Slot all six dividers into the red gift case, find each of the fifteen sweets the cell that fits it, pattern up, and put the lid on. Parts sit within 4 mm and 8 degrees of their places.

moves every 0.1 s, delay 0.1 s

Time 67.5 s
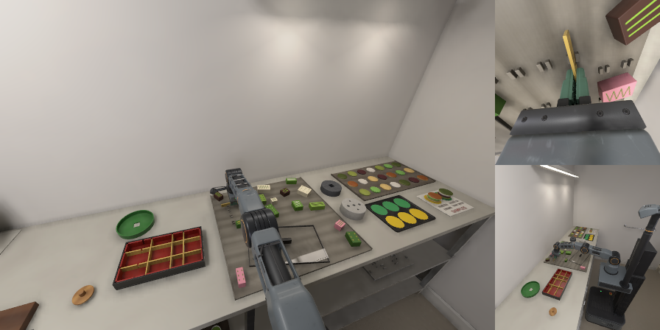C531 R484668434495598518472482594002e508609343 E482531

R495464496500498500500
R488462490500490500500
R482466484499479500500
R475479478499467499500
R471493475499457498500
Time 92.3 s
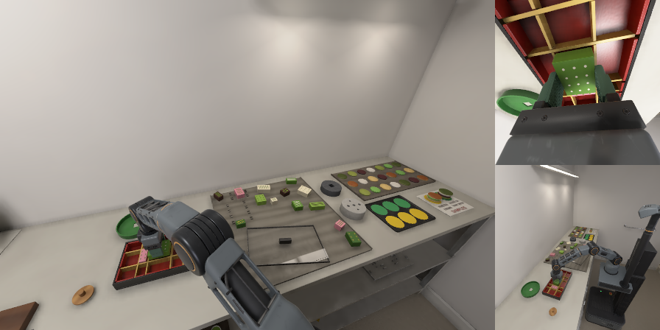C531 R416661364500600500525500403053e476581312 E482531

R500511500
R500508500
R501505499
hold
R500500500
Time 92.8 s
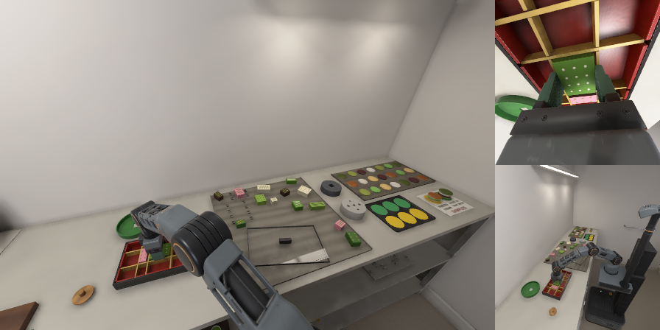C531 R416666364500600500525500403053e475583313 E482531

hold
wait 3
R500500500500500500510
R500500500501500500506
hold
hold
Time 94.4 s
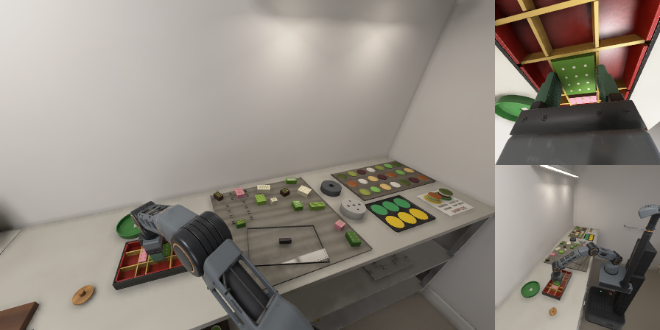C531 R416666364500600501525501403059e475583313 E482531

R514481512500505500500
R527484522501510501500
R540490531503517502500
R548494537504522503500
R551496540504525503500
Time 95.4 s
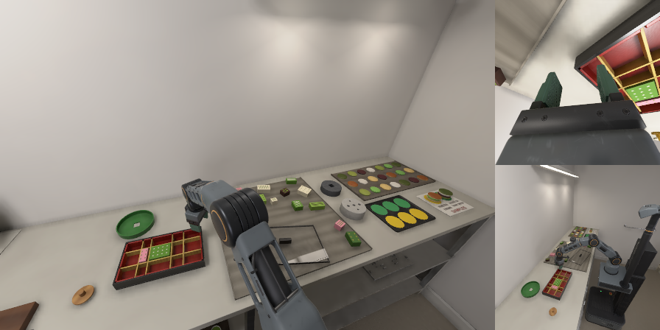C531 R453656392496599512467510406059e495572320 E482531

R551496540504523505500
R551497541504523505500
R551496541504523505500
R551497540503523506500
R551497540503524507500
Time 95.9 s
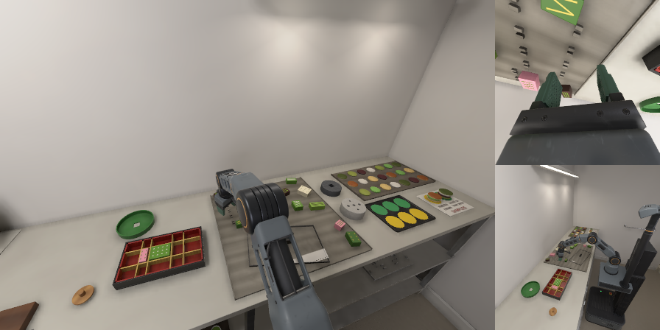C531 R480655413495598520431511429059e507574328 E482531

R551497540503524507503
R551496540504524507500
R549497539504523507500
R544498535504520506500
R536500528503516505500
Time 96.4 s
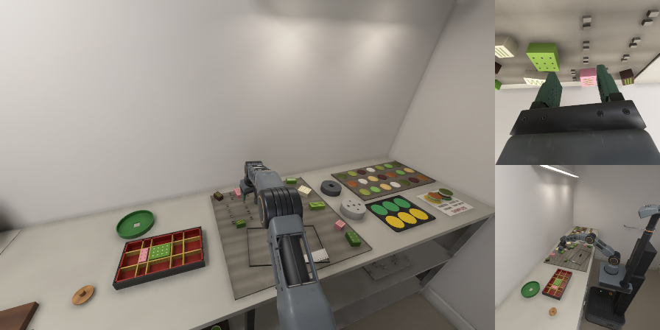C531 R507653433493595529406504465059e520583337 E482531

R523504519503510503500
R513508511
R505506505501501500500
hold
hold
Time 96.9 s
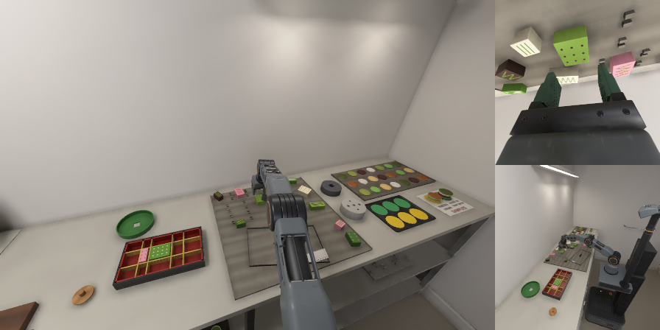C531 R519655441493594533402500480062e525592341 E482531

hold
hold
R500507499
R500514499
R500519500500499500500
R500518500500499500497
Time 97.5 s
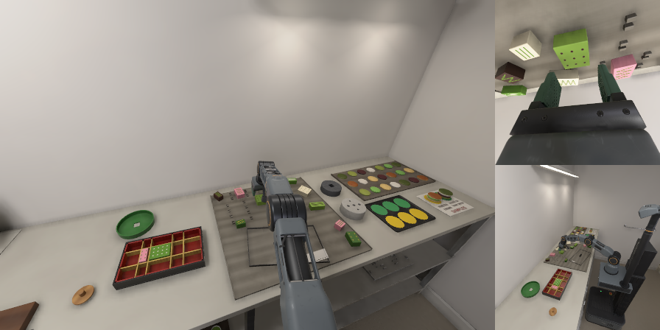C531 R519658441493594534402500480062e525592342 E482531

R501516500
R500511500
R500506500500500500497
hold
R500500499500500500497
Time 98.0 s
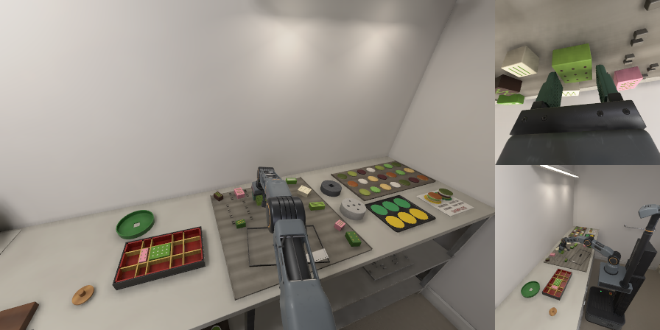C531 R519665441493594534402500479057e525595342 E482531

hold
R500500500500500500497
hold
R500500500500500500497
R500500500
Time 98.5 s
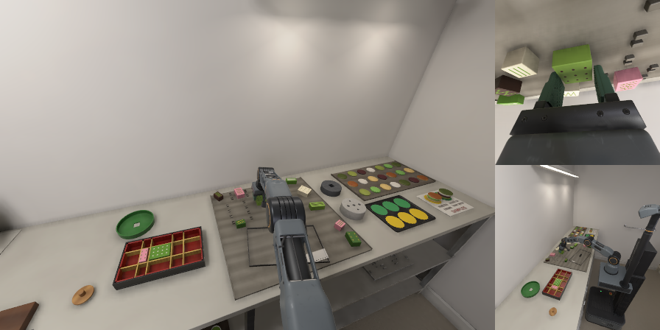C531 R519665441493594534402500479051e525595342 E482531

R500500500500500500497
R500499500
R500492500
R499482499
R494473496
R486471490
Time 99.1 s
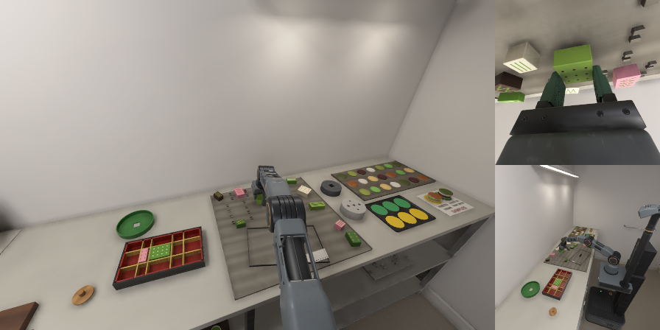C531 R519662441493594534402500479047e525594342 E482531

R470479480
R455490470500499500500
R446497464
R445499463
R445500463
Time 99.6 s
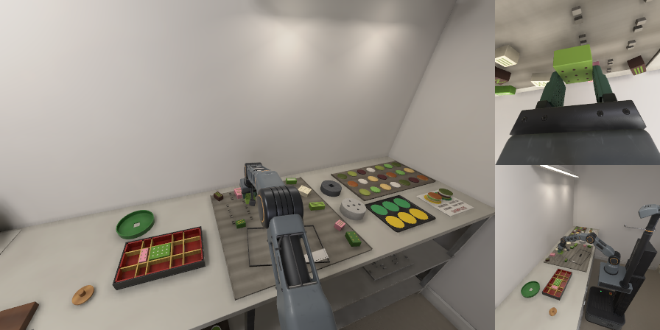C531 R501653430493594534402500479047e517579334 E482531

R444500463499499500500
R444500463
R445500464
R444500464
R444499463
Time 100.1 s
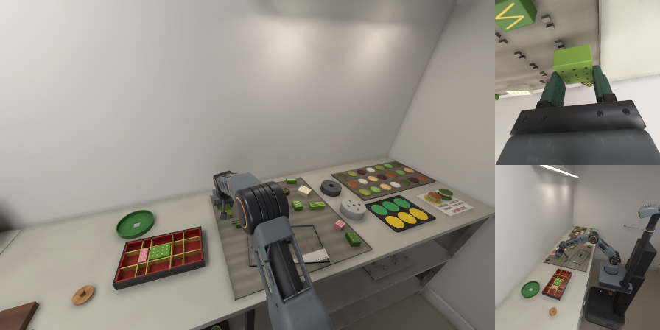C531 R472653412493594533402500478047e505570324 E482531

R445499463
R445500463499499501500
R445500463
R444500463500499500500
R445499463500499500500
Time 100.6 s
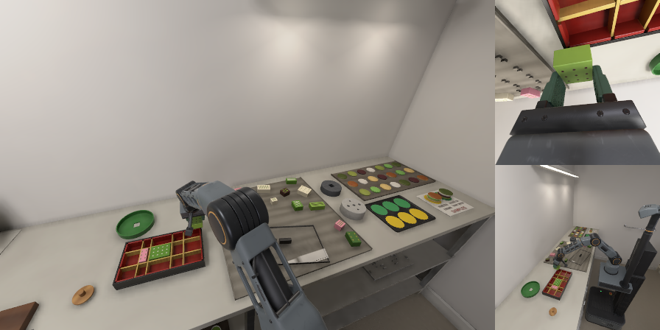C531 R443653393492594533403500477047e492569315 E482531

R445500464
R445500464
R444500463
R445499463500499500500
R447499465
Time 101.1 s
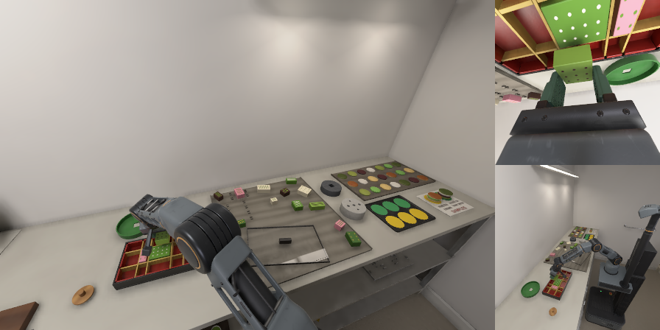C531 R413653375492594533403500477047e478575308 E482531

R453501469
R462504475
R476508484
R488511492
R496508497
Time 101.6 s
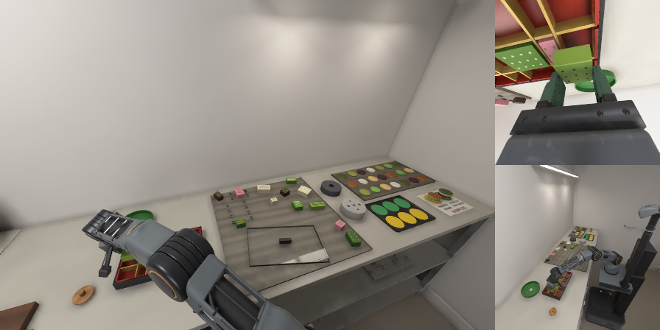C531 R391654361492594533403500476047e467587303 E482531

R499502500500499501500
hold
hold
hold
R500500500
hold
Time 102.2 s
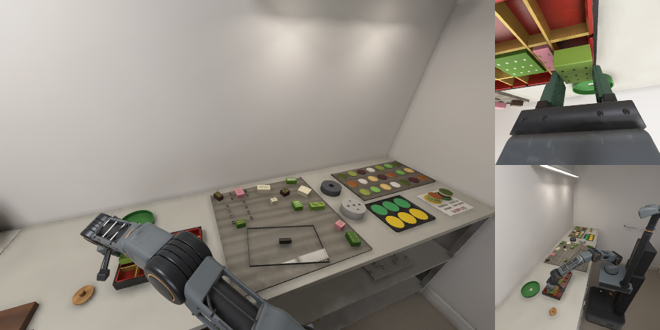C531 R390656361491594533403500475047e466588303 E482531

hold
R501504500499500500500
R501507500
R501510500
R500510500
R500510500
R500508500
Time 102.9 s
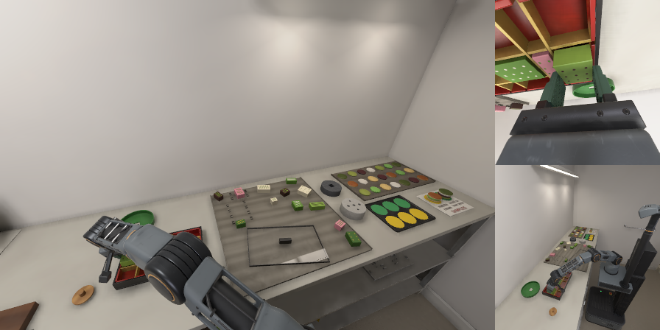C531 R390660361491594532403499475047e465589304 E482531

R501505500
hold
R500500500
hold
hold
hold
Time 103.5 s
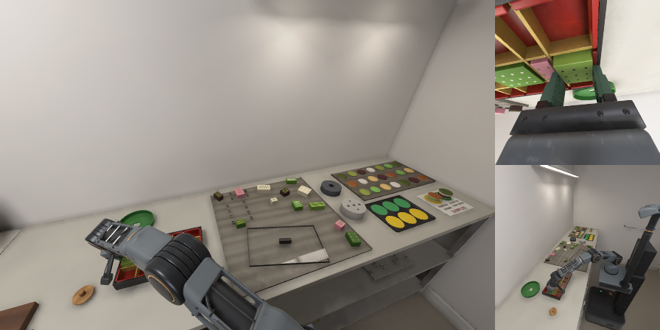C531 R390662361491594532403499475047e465590304 E482531

R500500500500500499507
hold
hold
hold
hold
hold
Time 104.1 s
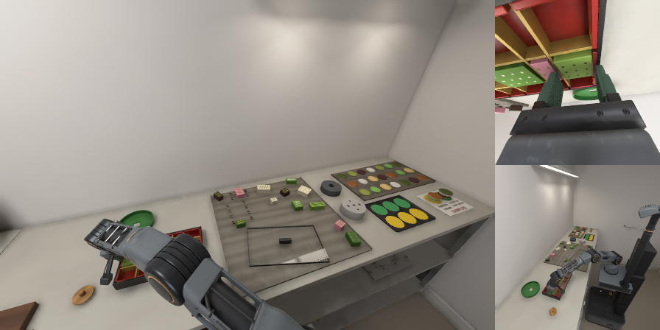C531 R390662361492594532403500475054e465591304 E482531

hold
hold
R504493500
R509487501
R523485502499497500500
R538490504498494499500
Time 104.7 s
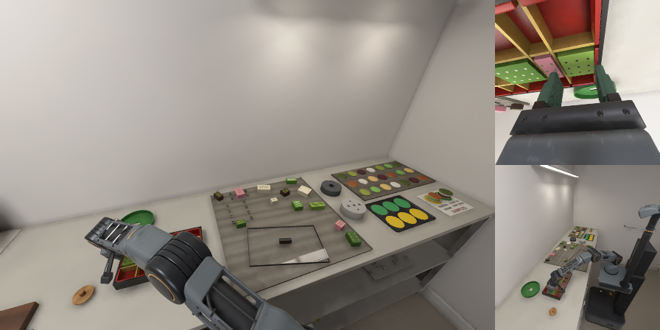C531 R392660361492594532403500475054e466588303 E482531

R552494505498491497500
R560498506498489496500
R564499506498489496500
R565499506498489496500
R565499506498489495500
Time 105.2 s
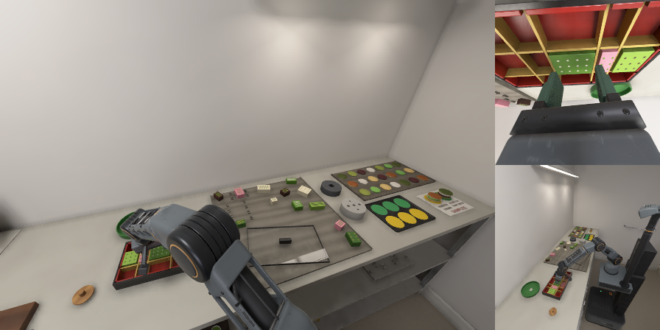C531 R418657363491596528408503460054e482568303 E482531

R565500506498488495500
R565500506498488495500
R565499506498489496500
R564499506498489496500
R564499506498489496500
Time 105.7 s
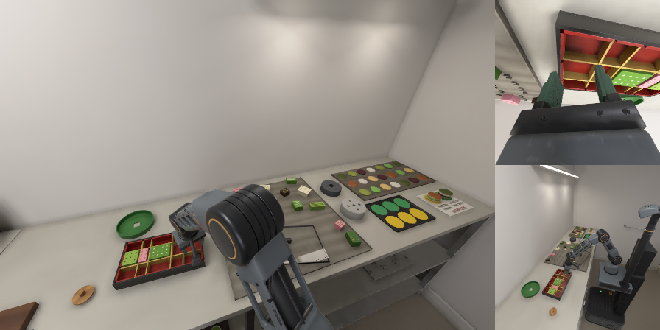C531 R452656365492597523419507442054e499556302 E482531

R564499507499489496500
R565499507498489496500
R565499507498489496500
R564499507498489497500
R564499507498489497500
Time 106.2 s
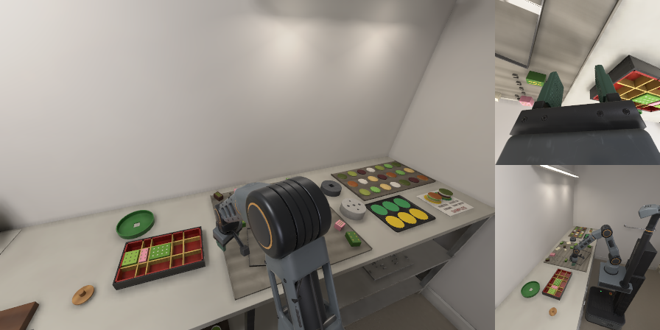C531 R485656367494598518433509426054e514550299 E482531

R565499507498489497500
R565499507498489496500
R565499506498489496500
R565499507498489497500
R565499508498489497503
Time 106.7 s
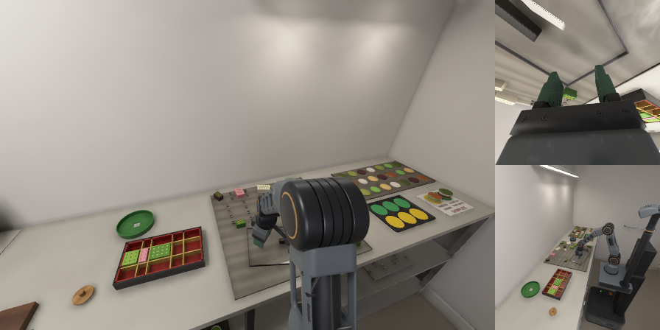C531 R518655369495599513449509414054e525549299 E482531

R565499508498489497500
R565499507497489497504
R565499507497489497500
R565499508497489498503
R565499508498489498500
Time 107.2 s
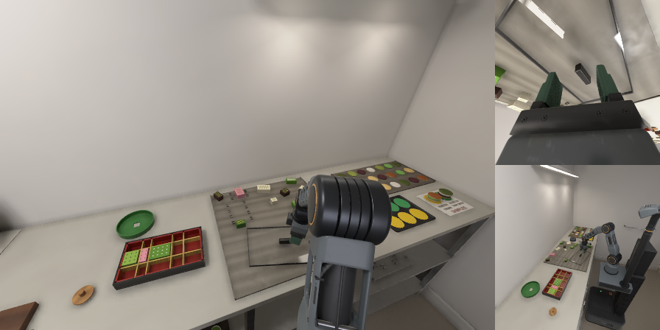C531 R552655371496600508468507406058e536551303 E482531

R566499507498489498503
R565499507497488498500
R565499508497488498503
R565499508498489497500
R563499507498489497500
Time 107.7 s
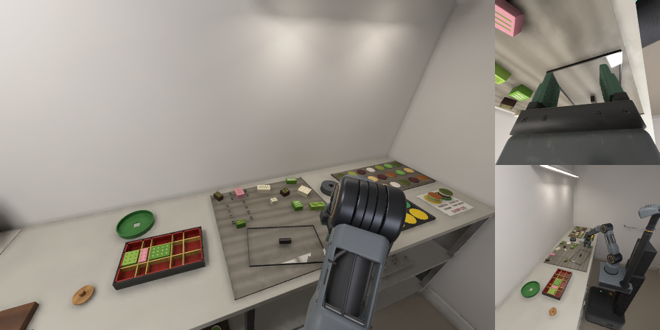C531 R585654373497600503488503401067e551558310 E482531

R556500506498490498500
R546502505498493498500
R530506504499496498500
R517508502500498499500
R506507502
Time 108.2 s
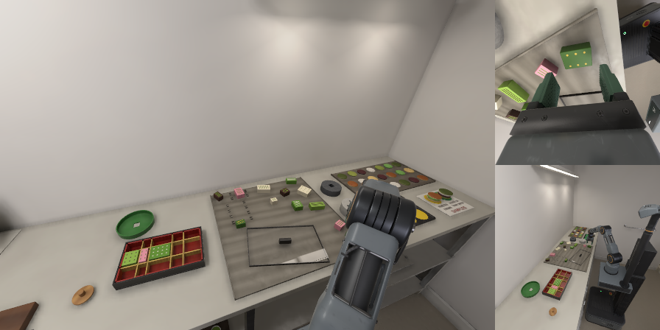C531 R610655375500600500503500400067e563568315 E482531

R502503501
hold
hold
hold
R500506499500501500500
R499513499
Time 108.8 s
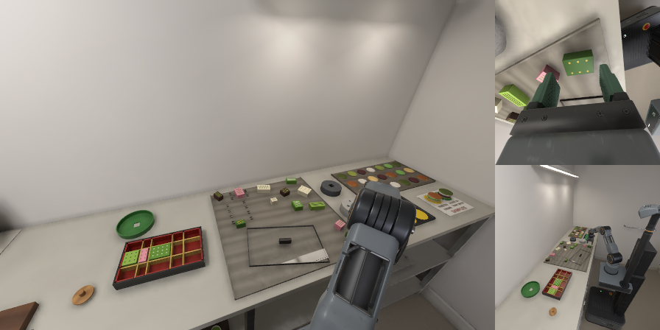C531 R612657376500600500504500400067e564570315 E482531

R499518499500501500500
R499518499500501500497
R499515499500501500500
R500511499
R500506500500500500497
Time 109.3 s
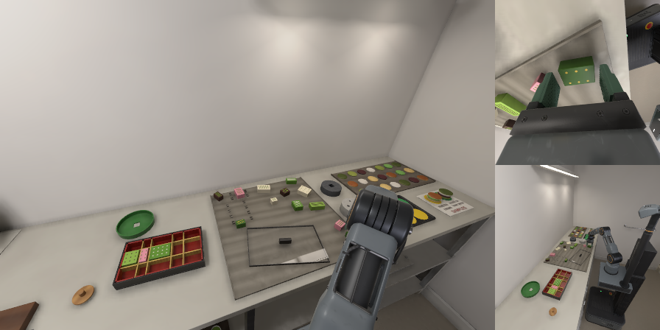C531 R612665375500600500502500400064e566572317 E482531

hold
R500500500500500500497
hold
R500500500500500500497
hold
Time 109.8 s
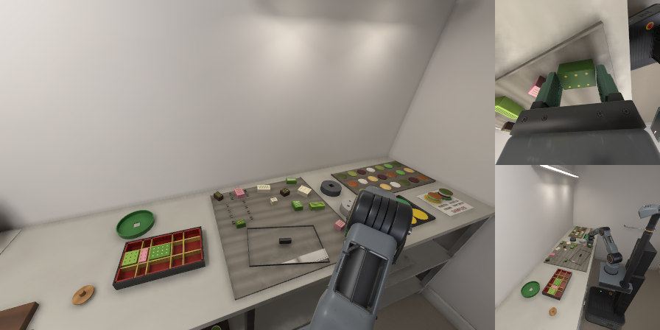C531 R612666375500600500502500400058e566573318 E482531

R500500500500500500497
hold
hold
R500491500
R499481500
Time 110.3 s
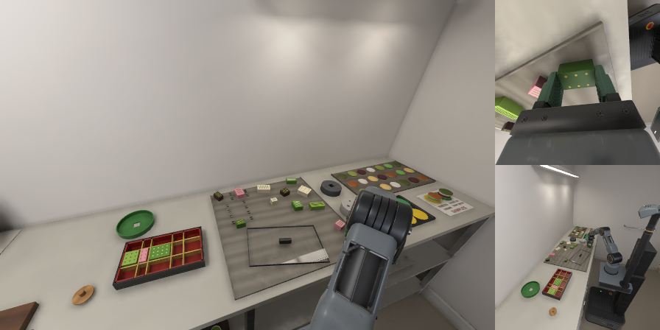C531 R612666375500600500502500400054e566573317 E482531

R492473500
R482471499500500500497
R463479498500499500508
R445491496500498500500
R435499496500497500500
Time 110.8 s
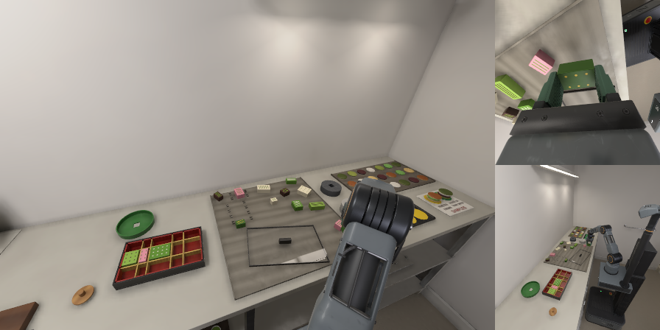C531 R601654375500600500503500400054e560565314 E482531

R433500496
R433500496500498501500
R432500496499497501500
R432500496499497501500
R432500496500497501500
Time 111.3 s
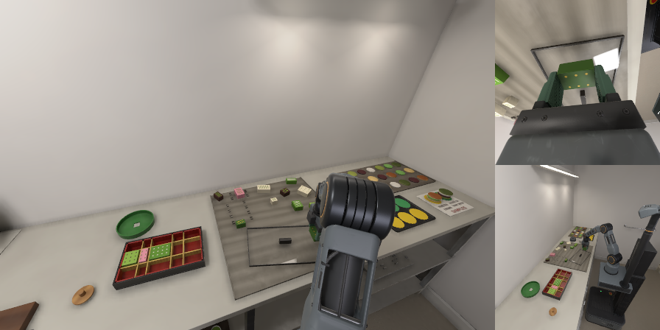C531 R567654373500600500508500400053e544556309 E482531

R433500495
R433500496500498501500
R432500496500497501500
R432500496500497501500
R432499496500497500500
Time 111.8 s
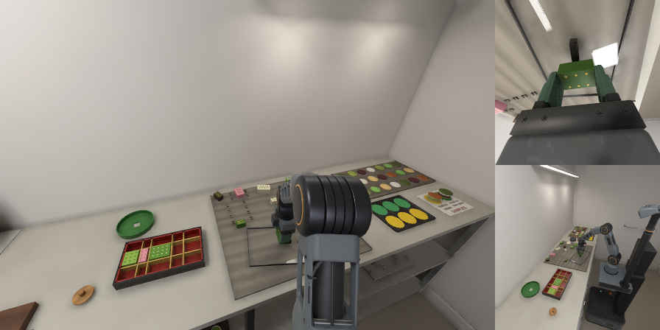C531 R532654372500600500512500401053e530552305 E482531

R432500497
R432500497500498501500
R432500497500497501500
R432500496500497501500
R432500496500497501500
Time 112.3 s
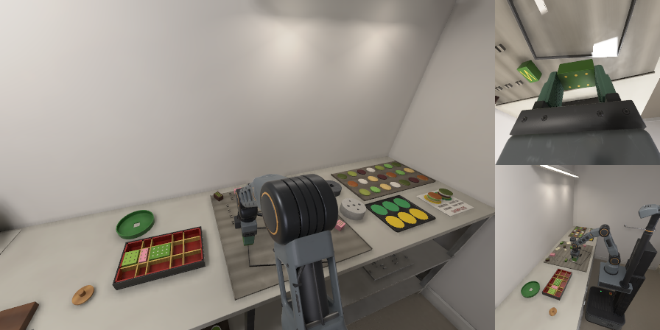C531 R497654371500600500517500401053e518552305 E482531

R432500497500497501500
R432500497
R432500497499498501500
R432500496499497501500
R432500497500497501500
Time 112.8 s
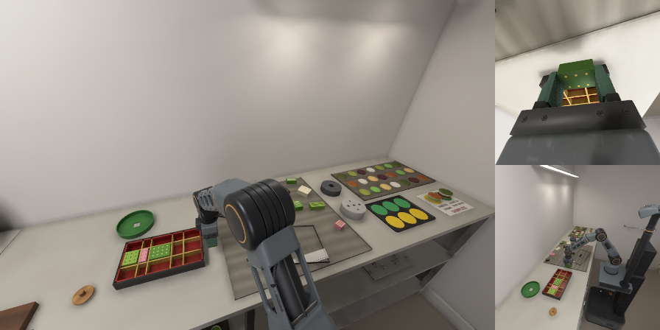C531 R462654370500600500521500402053e503558308 E482531

R434500497500497501500
R442502497
R453504498
R469508499500499500500
R483511500
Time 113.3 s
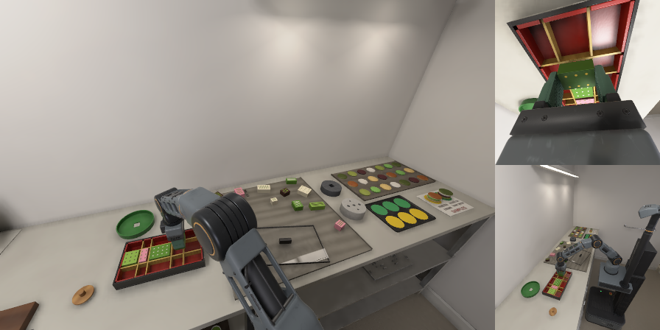C531 R433655368500600500524500403053e488569311 E482531

R494508500
hold
hold
hold
hold
hold
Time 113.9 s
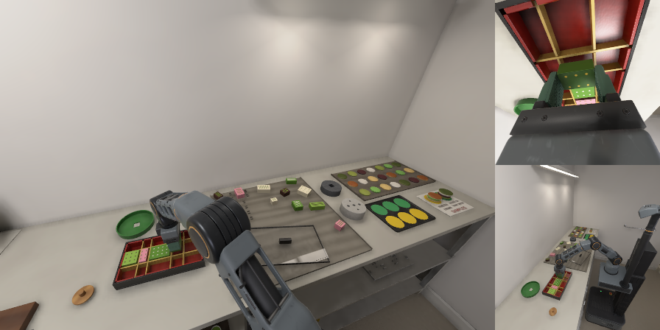C531 R431658368500600500525500403053e485573312 E482531

hold
R500504499501500499500
R500507499
R500509499
R501509500500500499500
R501510500
R500511500
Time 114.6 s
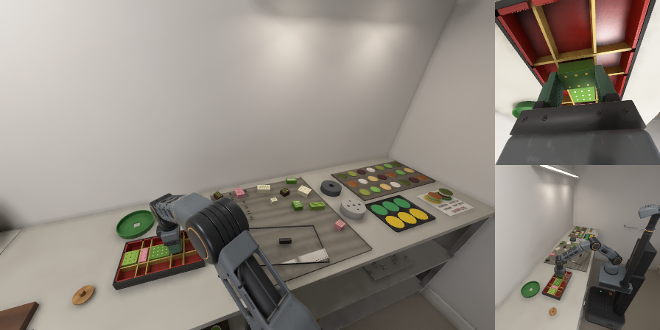C531 R431661368501600500525500403053e484574313 E482531

R500510500
R500509500
hold
R500502500
hold
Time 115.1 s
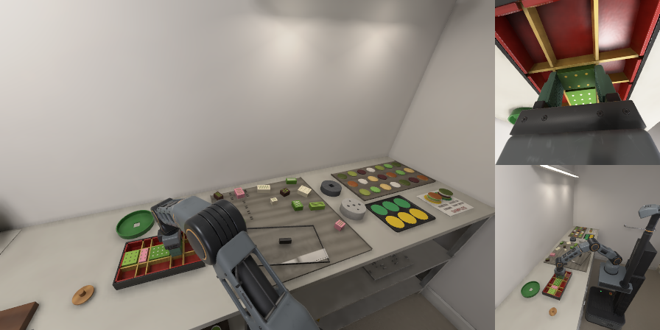C531 R431666368502600500525500403053e483576314 E482531

hold
R500500500500500500510
R500500500500500500506
hold
hold
hold
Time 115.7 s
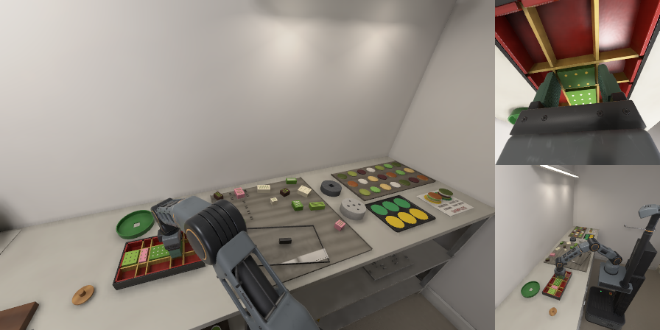C531 R431666368501600500525500403063e483576314 E482531

hold
hold
hold
R501492500
R503485501
R515481507
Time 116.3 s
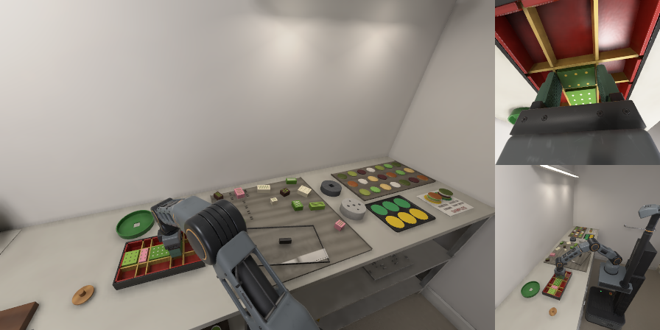C531 R431665368502600500525500403059e483575313 E482531

R529484515500500500494
R542488523
R550492526500500500490
R555494528
R556495528500499500496
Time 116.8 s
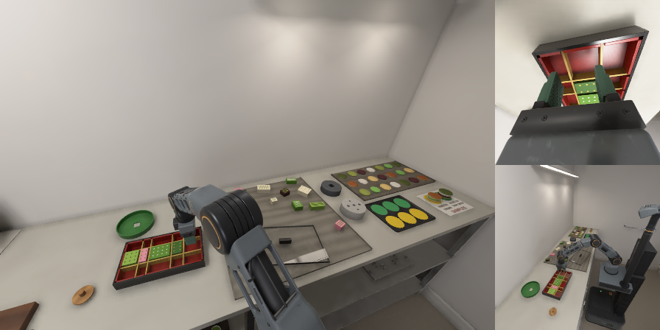C531 R447657376501600500525500403050e492569315 E482531

R555495529
R555496529500500500495
R555495529
R553495527500500500500
R546497523
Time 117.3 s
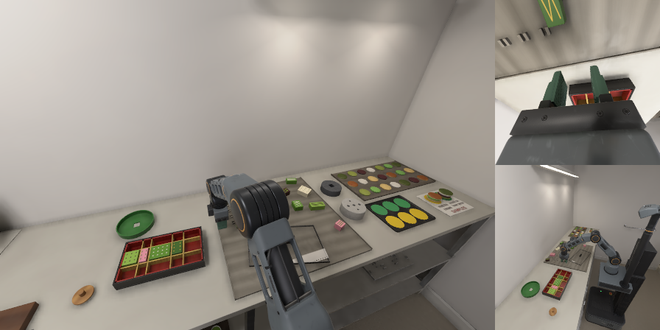C531 R476655390500600500526500403041e505566320 E482531

R537500519
R524504513
R513507508500500500497
R505507503500500500497
R502503501
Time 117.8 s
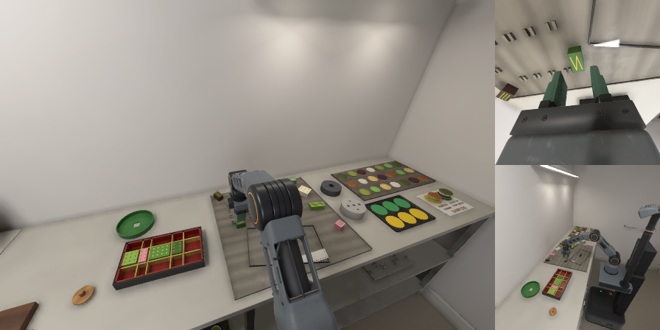C531 R493656398500600500526500403041e512568324 E482531

hold
hold
hold
R499506499500499500500
R499513499
R500518499500499500500
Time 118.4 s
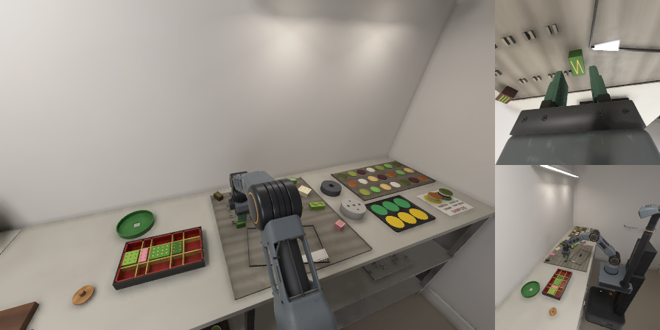C531 R494658398500600500527500404038e513569325 E482531

R500518500500499500497
R500515500
R500511500
R500506500
R500502500500500500497
